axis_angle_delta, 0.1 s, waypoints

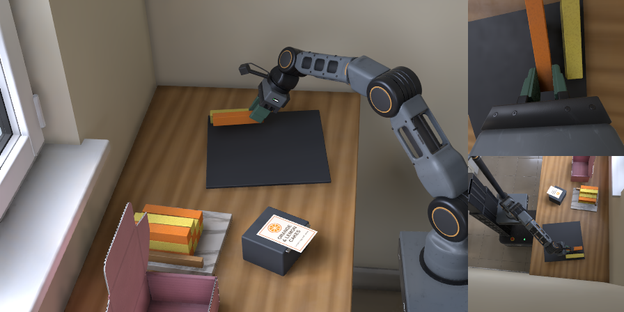R 558 -378 62, 56 8 -82, 13 -99 0, 23. Camera 388 1377 1292, 11 -78 -61, -99 -9 -6

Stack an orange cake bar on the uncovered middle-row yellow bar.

position: -0.7 -0.1 1.8; rotation: -0.39 -0.44 -0.81 0.8; gripper: 2.2
